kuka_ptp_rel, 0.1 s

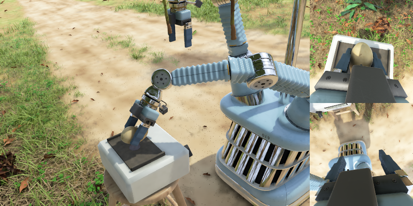R joints -62 10 -48 76 -12 102 12, 425 -203 839, 0 0 -100, 0 -100 0, 94. L joints -19 62 18 47 117 -53 -133, 777 -34 629, 67 0 -74, -1 -100 -1, 54. Torso joints 191. Camera 1061 666 1192, -42 -75 -51, -84 54 -10

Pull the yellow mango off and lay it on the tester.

L: PTP_REL {A1 0.19, A2 0.00, A3 -0.33, A4 1.28, A5 -0.62, A6 0.92, A7 1.19}
L: GRIP(50.0)
